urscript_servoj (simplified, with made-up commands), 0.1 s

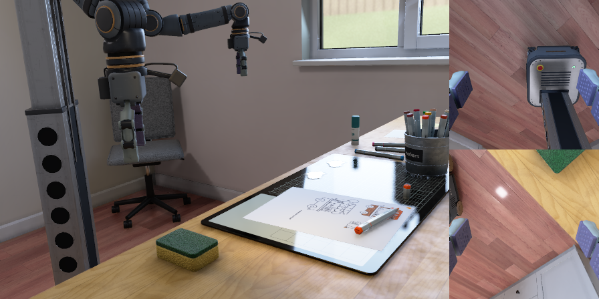R joints -33 70 59 93 -52 -38, 225 -679 925, 0 0 -100, 0 -100 0, 106. L joints 22 0 78 0 -99 0, 532 216 979, 0 0 -100, 0 -100 0, 106. Torso joints 929. Camera 327 -1429 1109, 7 97 -24, 99 -9 -6
right: servoj([-0.5773, 1.2251, 1.0275, 1.6196, -0.9079, -0.6635])
right: rq_move(0)
left: servoj([0.3753, 0.0030, 1.3570, 0.0032, -1.7317, 0.0004])
left: rq_move(0)
set_torso([0.929])

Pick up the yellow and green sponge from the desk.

right: servoj([-0.5858, 1.2289, 1.0291, 1.6323, -0.8913, -0.6506])
left: servoj([0.3775, 0.0016, 1.3546, 0.0013, -1.7320, 0.0006])
